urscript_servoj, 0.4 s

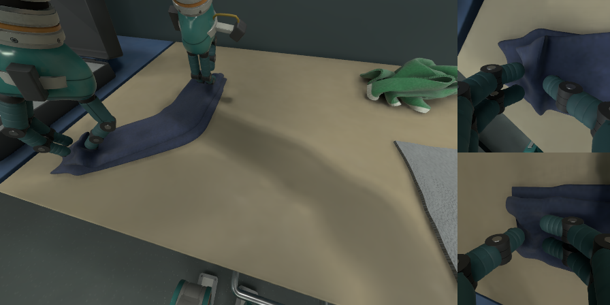R joints 88 1 -77 57 53 -71 -102, 535 163 189, 42 8 -90, -91 -1 -42, 14, tips 0 -17 145, 12 14 146, -12 15 146. L joints 58 70 -69 129 -104 98 20, 269 298 184, -22 28 -94, 57 -75 -35, 16, tips 0 17 145, 12 -16 146, -12 -16 146. Torso joints 479. Base. Head 15 54. Camera 179 19 374, 57 15 -81, 26 -97 0
servoj([1.5286, 0.0171, -1.3371, 0.9903, 0.9220, -1.2358, -1.7883]) # right
rq_move(226) # right
set_thumb([0.000, -0.017, 0.145]) # right
set_index([0.012, 0.014, 0.146]) # right
set_middle([-0.012, 0.015, 0.146]) # right
servoj([1.0075, 1.2284, -1.1981, 2.2595, -1.8166, 1.7068, 0.3500]) # left
rq_move(222) # left
set_thumb([0.000, 0.017, 0.145]) # left
set_index([0.012, -0.016, 0.146]) # left
set_middle([-0.012, -0.016, 0.146]) # left
set_torso([0.479])
set_base([0.000, 0.000, 0.0000])
set_head([0.2608, 0.9411])

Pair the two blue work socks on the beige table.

servoj([1.5333, 0.0031, -1.3313, 0.9441, 0.9296, -1.2195, -1.8175]) # right
rq_move(186) # right
set_thumb([0.000, -0.026, 0.145]) # right
set_index([0.012, 0.026, 0.147]) # right
set_middle([-0.012, 0.026, 0.147]) # right
servoj([0.9965, 1.2476, -1.1975, 2.2737, -1.8215, 1.6981, 0.3455]) # left
rq_move(186) # left
set_thumb([0.000, 0.026, 0.145]) # left
set_index([0.012, -0.025, 0.146]) # left
set_middle([-0.012, -0.025, 0.146]) # left
set_head([0.2608, 0.9397])
